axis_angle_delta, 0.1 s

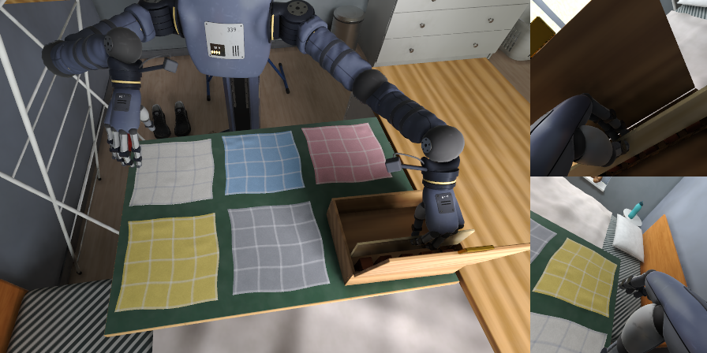R 569 -123 240, 0 0 -100, 100 0 0, 96, tips 15 -12 123, 21 106 124, 4 106 125, -13 107 122, -28 104 102. L 712 537 161, 4 -1 -100, -97 -24 -3, 0, tips 14 -40 125, 23 -55 126, 5 -55 125, -10 -43 56, -22 -42 51. Base. Camera 1029 219 799, -57 -5 -82, -10 100 0

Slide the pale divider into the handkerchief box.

right position: 0.0 0.0 0.0; rotation: -0.98 0.19 -0.08 0.1; thumb: 0.0 0.0 0.0
left position: 0.0 0.0 -0.5; gripper: 0.0; thumb: 0.2 -2.4 -1.0; index: -0.2 1.3 -0.6; middle: 0.0 1.1 -0.6; ring: 0.0 0.1 0.0; little: 0.1 0.0 0.0
